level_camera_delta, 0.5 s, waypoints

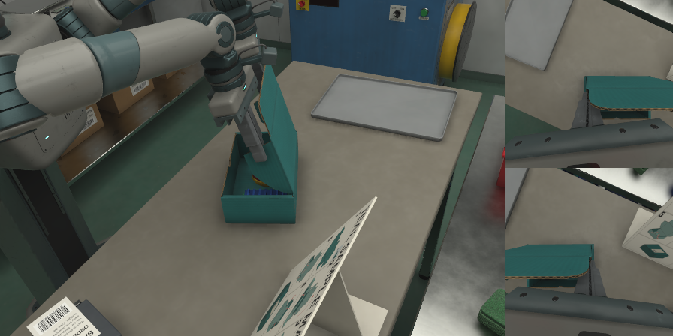R -40 546 704, 24 97 -2, -25 4 -97, 2. L -19 546 907, 24 97 -3, 4 -4 -100, 2. Base. Camera 1580, -6 64 77, 99 10 0

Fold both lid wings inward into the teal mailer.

R481515503497500478498 L481514502498499478498 B500500500
